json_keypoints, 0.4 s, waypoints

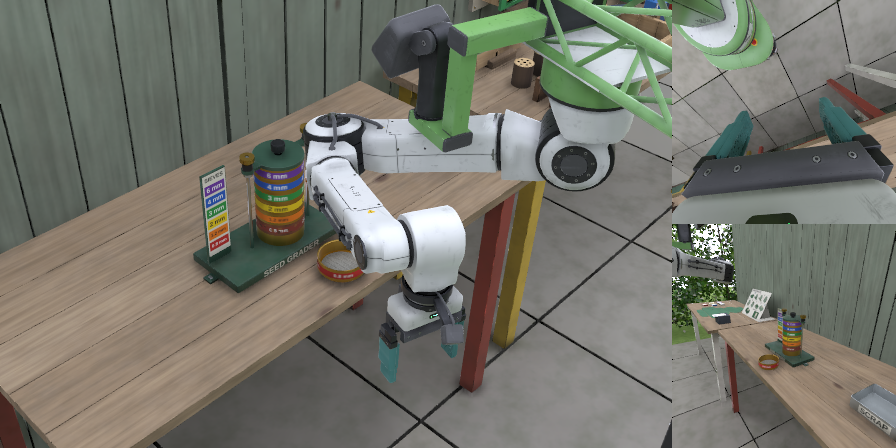R 232 327 280, 0 0 -100, 0 100 0, 94. Base. Camera -467 856 1201, 69 -38 -62, -47 -88 1
{"arm": {"points": [231.9, 327.1, 400.0, 231.8, 270.0, 280.1, 231.8, 384.0, 280.0]}, "base": [0.0, 0.0, 0.000]}

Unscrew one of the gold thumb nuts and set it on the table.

{"arm": {"points": [231.6, 326.5, 475.7, 231.6, 269.5, 355.7, 231.6, 383.5, 355.7]}}
